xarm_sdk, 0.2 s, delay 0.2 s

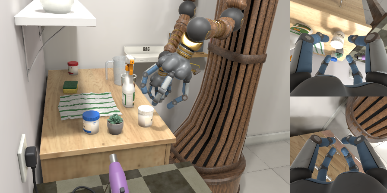R 332 -73 689, -4 -30 -95, 6 95 -30, 33, tips 0 -27 179, 26 0 179, 0 26 179, -26 0 179. L 571 457 937, 40 -12 -91, -75 52 -40, 86, tips 0 52 179, 53 0 179, 0 -53 179, -53 0 179. Base. Camera 939 1272 1319, -33 -86 -39, -94 34 6
right.set_servo_cartesian([332.4, -73.2, 688.6, -162.5, -1.0, 175.9])
right.set_gripper_position(144)
right.move_thumb(0.0, -26.6, 178.7)
right.move_index(26.1, 0.0, 178.8)
right.move_middle(0.0, 26.1, 178.8)
right.move_ring(-26.4, 0.0, 178.8)
left.set_servo_cartesian([571.5, 457.1, 936.5, -156.0, 6.8, -121.8])
left.set_gripper_position(372)
left.move_thumb(0.0, 52.5, 178.9)
left.move_index(52.7, 0.0, 178.7)
left.move_middle(0.0, -52.7, 178.7)
left.move_ring(-52.5, 0.0, 179.1)
base.move(0.0, 0.0, 0.0)

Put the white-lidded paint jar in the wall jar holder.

right.set_servo_cartesian([332.4, -73.4, 688.5, -162.5, -1.0, 175.9])
right.set_gripper_position(145)
right.move_thumb(0.0, -27.1, 177.8)
right.move_index(26.5, 0.0, 178.9)
right.move_middle(0.0, 26.5, 178.9)
right.move_ring(-26.8, 0.0, 178.9)
left.set_servo_cartesian([573.0, 457.7, 932.1, -154.4, 13.8, -135.1])
left.set_gripper_position(373)
left.move_thumb(0.0, 52.7, 178.1)
left.move_index(53.1, 0.0, 179.2)
left.move_middle(0.0, -53.1, 179.2)
left.move_ring(-52.8, 0.0, 179.1)
